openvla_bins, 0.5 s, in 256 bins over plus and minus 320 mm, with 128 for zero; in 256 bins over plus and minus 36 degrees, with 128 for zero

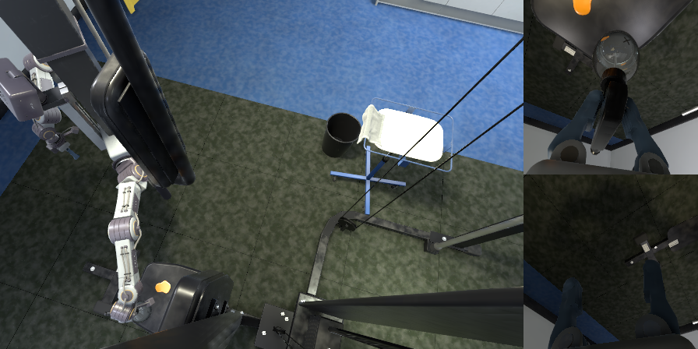R -864 -103 1339, -3 40 91, 83 52 -21, 72. L -515 533 1160, -26 41 87, 10 91 -40, 19. Base. Camera 1526, 3 -40 -92

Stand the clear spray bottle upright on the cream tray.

128 128 128 128 128 128 255 94 96 127 127 134 143 0 128 128 128
